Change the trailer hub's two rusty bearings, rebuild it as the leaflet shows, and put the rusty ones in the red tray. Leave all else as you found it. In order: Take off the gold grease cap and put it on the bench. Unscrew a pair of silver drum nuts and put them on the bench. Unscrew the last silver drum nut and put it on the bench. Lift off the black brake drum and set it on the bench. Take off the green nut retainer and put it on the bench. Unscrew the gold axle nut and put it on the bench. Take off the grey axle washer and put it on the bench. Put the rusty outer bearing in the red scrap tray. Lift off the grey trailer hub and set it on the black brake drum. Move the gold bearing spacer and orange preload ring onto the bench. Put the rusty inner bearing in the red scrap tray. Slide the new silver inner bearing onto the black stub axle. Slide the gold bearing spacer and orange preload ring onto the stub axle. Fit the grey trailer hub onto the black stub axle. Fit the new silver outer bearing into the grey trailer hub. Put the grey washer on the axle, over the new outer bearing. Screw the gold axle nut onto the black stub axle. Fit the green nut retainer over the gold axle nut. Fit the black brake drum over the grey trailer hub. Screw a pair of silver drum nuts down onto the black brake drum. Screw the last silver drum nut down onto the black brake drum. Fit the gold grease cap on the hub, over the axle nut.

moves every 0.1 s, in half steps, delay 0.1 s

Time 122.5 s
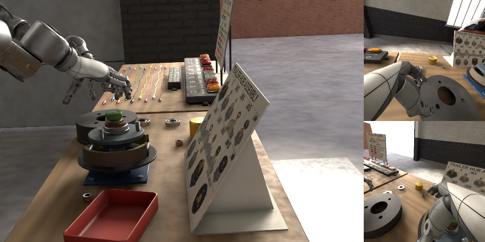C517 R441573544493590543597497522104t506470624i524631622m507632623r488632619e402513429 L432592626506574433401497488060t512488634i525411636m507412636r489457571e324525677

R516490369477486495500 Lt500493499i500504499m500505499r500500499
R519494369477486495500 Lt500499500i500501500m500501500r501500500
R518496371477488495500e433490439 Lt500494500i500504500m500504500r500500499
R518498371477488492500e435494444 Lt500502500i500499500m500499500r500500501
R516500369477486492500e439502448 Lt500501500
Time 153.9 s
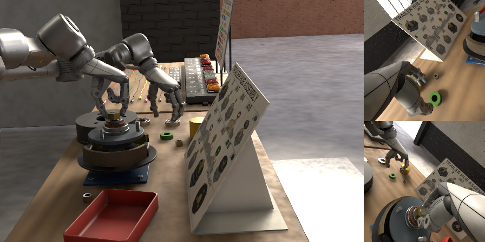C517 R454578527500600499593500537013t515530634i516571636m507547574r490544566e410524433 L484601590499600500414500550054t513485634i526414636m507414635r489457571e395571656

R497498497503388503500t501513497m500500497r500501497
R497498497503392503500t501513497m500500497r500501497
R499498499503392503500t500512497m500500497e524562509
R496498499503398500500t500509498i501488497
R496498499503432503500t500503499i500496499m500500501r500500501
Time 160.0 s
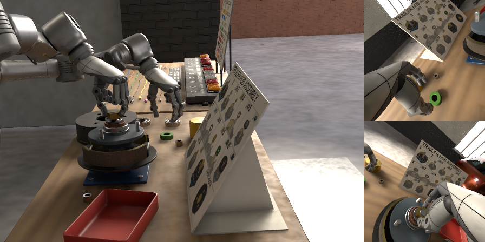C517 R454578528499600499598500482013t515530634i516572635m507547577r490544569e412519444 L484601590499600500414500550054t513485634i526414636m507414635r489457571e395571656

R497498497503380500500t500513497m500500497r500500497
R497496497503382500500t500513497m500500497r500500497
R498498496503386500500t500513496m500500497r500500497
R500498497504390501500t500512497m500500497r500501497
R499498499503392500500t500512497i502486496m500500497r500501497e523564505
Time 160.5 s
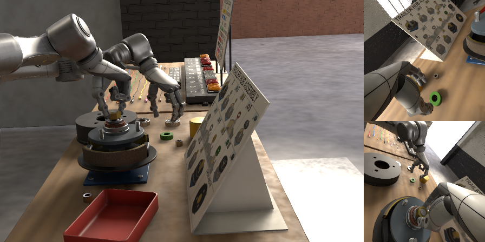C517 R454578527500600498565501576013t515531634i516572635m507547572r490544564e407527425 L484601590499600500414500550054t513485634i526414636m507414635r489457571e395571656

R499498499501396501500t500510497i502489497
R497498497503428503500t500504499i501496499m500500501r500499500
R496496499501466501500t500500499i500501500r500499502
Rt500499500
R496498499500502500500i500501500
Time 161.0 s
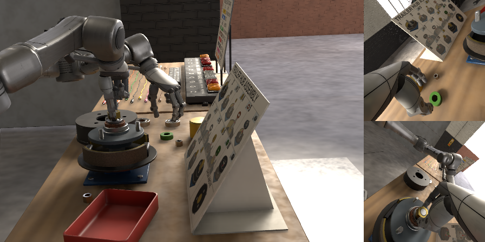C517 R454578527500600500501500600014t515530634i516574635m507547571r490544562e411538427 L484601590499600500414499550054t513485634i526414636m507414635r489457571e395571656

R499498499501540501500t500499500
R500500497500582500500t500498500i500502500
R497498497500604500500t499494500i500505500m500500503r500500502
R494496500501608499500i500505500m500500505r500500505
R496498502501612499500i500503500m500500506r500500506
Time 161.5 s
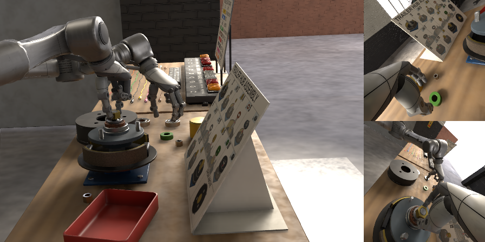C517 R454578527499600499545501590019t515527634i516577636m507547572r490544564e408532424 L484601590499600500414499550054t513485634i526414636m507414635r489457571e395571656

R497498503501616499500i500501500m500500505r500500505
R499498501500618497500i500499500m500500504
R497498500499618499500r500500502e526462591
R497498500499618499500t501504500i500496500
R497496500497620497500t501507500i500493500
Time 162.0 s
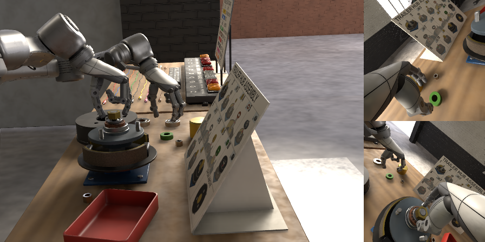C517 R454578527499600501600501510024t514523634i516579635m507547580r490544571e411524435 L484601590499600500414499550054t513485634i526414636m507414635r489457571e395571656

R497498500496592499500t502509500i500495500e517476596
R497496500496546499500t500499500i500494500
R497496497499514499500i500494500
R498498496499504499500t500503499i501494499r500500499
R497498497499474499500t501511498i502490497m500500497r500500497
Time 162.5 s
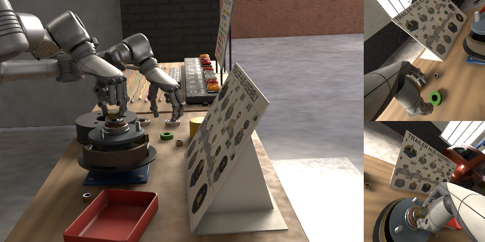C517 R454578527500600501586500450017t515526634i516573636m507547580r490544571e414518452 L484601590499600500414499550054t513485634i526414636m507414635r489457571e395571656

R497496500500426500500t501515497i502487496
R497496497500394500500t501513497m500500496r500500497e483532401
R497496497500382500500t501512497i502485496m500500497r500500497
R497496497501380501500t501512497m500500497r500500497
R497496497503380500500t501512497m500500497r500500497e475536419
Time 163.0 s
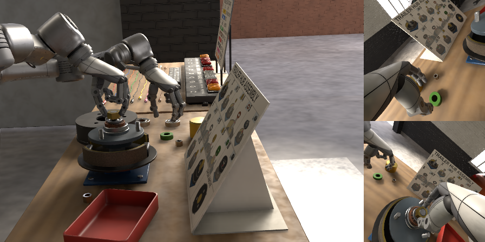C517 R454578527500600499599501510013t515530634i517572635m507547576r490544568e411523437 L484601590499600500414500550054t513485634i526414636m507414635r489457571e395571656

R497496497503384500500t501512497m500500497r500500497
R497496497503388500500t501512497m500500497r500501497
R497496497504392501500t500511497m500500497r500501497e508544488
R499496499504392501500t500511497m500500497e527570512
R496496499503404503500t500507499i501490498m500500499
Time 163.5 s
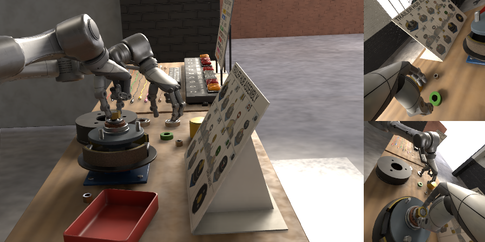C517 R454578527501600498545501589013t515530634i517572636m507547571r490544563e408531424 L484601590499600500414500550054t513485634i526414636m507414635r489457571e395571656

R496496499503440503500t500502500i500498500m500500501r500500501
Rt500499500i500501500m500500502
R496496499500496500500
Rt500499500i501501500
Rt500499500
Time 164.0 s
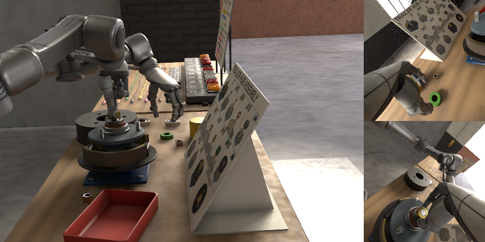C517 R454577527500600500501500600016t515529634i516574636m507547571r490545563e412539427 L484601590499600500414500550054t513485634i526414636m507414635r489457571e395571656

Rt499496500i500503500
Rt499495500i499505500m500500503r500499503
R497498497m500500506r500499506
Rm500500506r500499506
R497498497500520500500m499500505r500500505
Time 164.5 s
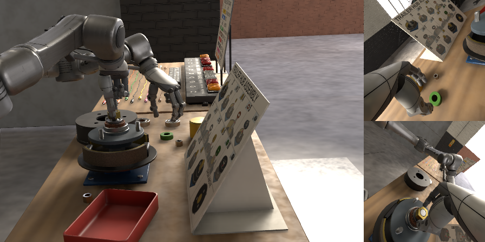C517 R454577527500600500501500600023t514524634i516579636m507547576r490544567e412539428 L484601590499600500414499550054t513485634i526414636m507414635r489457571e395571656

R499500499500558500500t500499500
R497498497500586500500i500500499m500500502
R496498499500594500500r500500501
R496498502501596499500t501503500i500494499m500500501
R497500500501598499500t501507500i500491500
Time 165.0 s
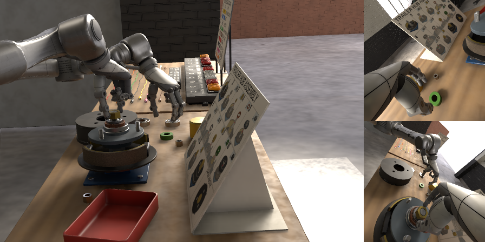C517 R454578527499600499556501583024t514523634i516579635m507547580r490544571e408533424 L484601590499600500414500550054t513485634i526414636m507414635r489457571e395571656

R497500500501578499500t501510500i500490500
R497500500500542497500t500503500i500499500
R499500499t500505498i501495498m500500497r500500497
R497500497499502499500t500510497i502491497
R499498499500480500500t500510497m500500496r500500497
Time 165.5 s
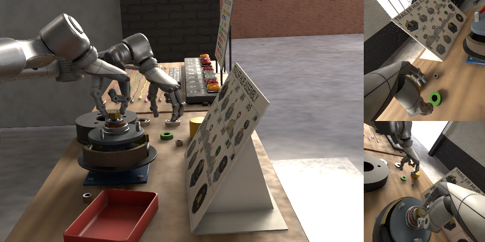C517 R454578527500600500586500550015t515529634i517573635m507547578r490544570e409529427 L484601590499600500414500550054t513485634i526414636m507414635r489457571e395571656

R499496499500444500500t500512497i501488497m500500497r500500497
R497494497500416500500t501512497m500500497r500500497
R497494497500404500500t500511497m500500497r500500497
R499496499501402501500t500511497m500500497r500500497
R499498499501402501500t501511497m500500497r500501497
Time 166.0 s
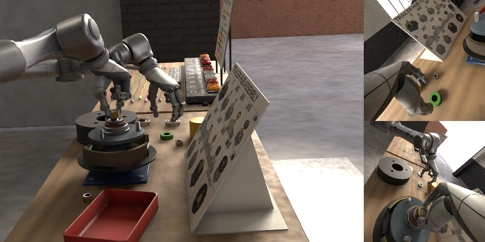C517 R454578527500600499544501590013t515531633i516573635m507547573r490544565e408532424 L484601590499600500414500550054t513485634i526414636m507414635r489457571e395571656

R499496499503422500500t501511497m500500497r500501497
R496492499501458501500t501511497m500500497
R496488499t500511497m500501497r499501498
R496480499t500511497
R497482497t500511497m500501499r500501499
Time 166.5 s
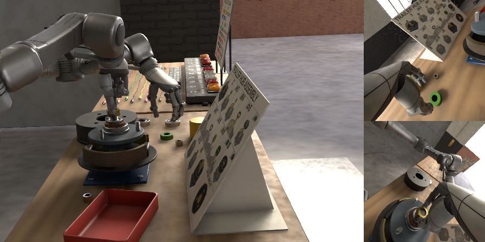C517 R454576527500600500501500600013t515530633i516573635m507548569r489545561e412538428 L484601590499600500414499550054t513485634i526414636m507414635r489457571e395571656

Rt500511497m500501499r500501499
R499496499t500511497
Rt500511497
Rt500511497
Rt500511497 Lt500501500i500499500
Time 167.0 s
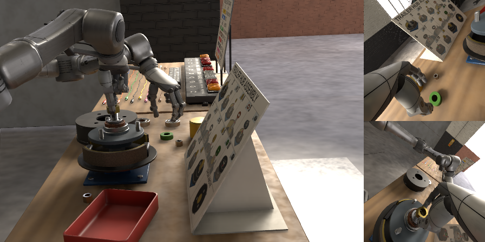C517 R454574527500600500501500600014t515530633i516573635m507549567r489546560e412537428 L484601590499600500414499550054t513485634i526414636m507414635r489457571e395571656

Rt500511497 Lt499506501i498492501m499510497
Rt500511497 Lt498515501i495483501m498528479
Rt500511497 Lt496521500i492478499m499536459
Rt500511497 Lt497519498i493483497m500526453
Rt500511497 Lm501511467
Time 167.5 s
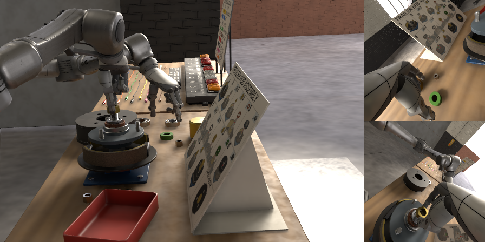C517 R454574527500600500501500600014t515530633i516573635m507549567r489546560e412537428 L484601590499600500414499550066t510503635i519393636m505448605r489457571e395571656

Rt500511497 Li498497499m501503488
Rt500511497 Lm501500495
Rt500511497
Rt500511497
R497484497t500511497 Lt501493501i500503501
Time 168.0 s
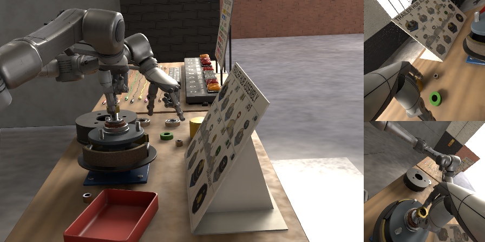C517 R454574527500600500501500600014t515530633i516573635m507549567r489546560e412537428 L484601590499600500414499550073t509510633i516388634m507453581r489457571e395571656

R497462497t500511497 L499498499500498500500t502490501i500507501
R501448493501504499500t500511497e496476504 L491490486t502488501i500510501
R509452484500510500500t500511497e492470500 L481480465500500500500t502489500i500510500
R526474461500526500500t500511497 L467466436t502489497i500510500
R545504435500546500500t500511497 L457454409500502500500t503489493i500510497
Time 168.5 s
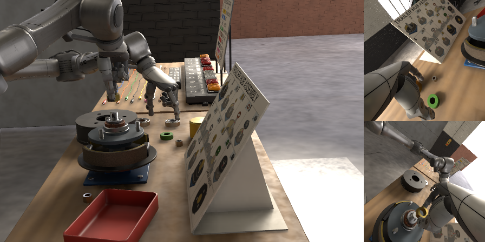C517 R455565525500600500506500600014t515530633i516573635m507549567r489546560e410532428 L482598586499600500413500550053t511495634i516400635m507453580r489457571e395571655

R559536415500560500500t499511497 L451444395t503490490i500510493
R564558409500564500500t499511497 L448442390t502495494i500510491
R561574415500562500500t499511497 L445442390t501496496i500504495
R557586422500560497500t499511497 L445444390t501498497i500504495e549466439
R551596432500556497500t499511497 L446442391500502500500t500499501i500502500
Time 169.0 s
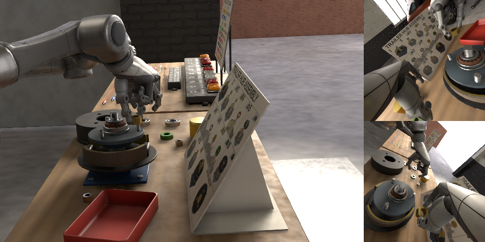C517 R469576507499600500551501586014t515530633i516573635m507549567r489546560e403534416 L470586562500600500413500550034t514483625i516414627m507453580r489457571e404567646

R544606439500554497500t499511497 L446442391t500493501i501509499m500500497r500499498
R533610454499550499500t499511497e501550487 L449446397t500500501i500501498m500501500r500499500
R522608468499542499500t499511497 L452450408t500499500i500502499
R511592483500528497500t499511497 L460458426t500493499i501507497m500500499r500500499
R504572493500514497500t499511497 L470470447t500501498i499498499m500499500r500500501
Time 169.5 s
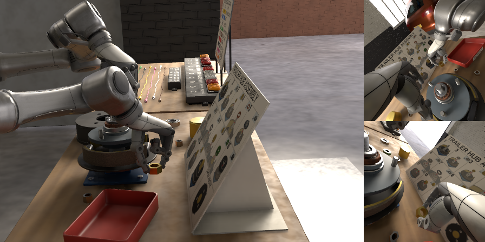C517 R480602493499600500583501556014t515530633i516572635m507549567r489546560e402545411 L458573535500600500414500551028t514480624i517419624m507453580r489456571e416557628

R500552500500506497500t499511497 L482482467t500494496i500504497m500500499r500500499
R497538503t499511497 Lt499505498i499494500m500500501r500500501
R497526503t499506499i501494499 L496496499
R499510501499498499500t500499500i500499500 L497498503
Ri500501500
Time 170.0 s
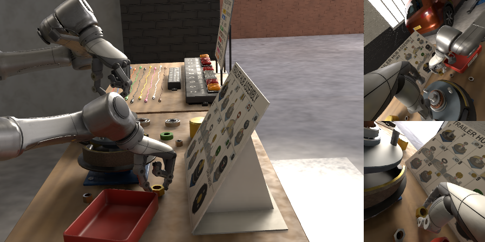C517 R481616492500600500587500550014t515530633i516573635m507549567r489546560e403554410 L454569527499600500414499551027t515479622i517419623m507453579r489456571e419553621

hold
Rt500500499i500501500
Rt500499500i500501500
Rt499497500i500504500
Ri500503500
Rt499496500m500499504r500499504
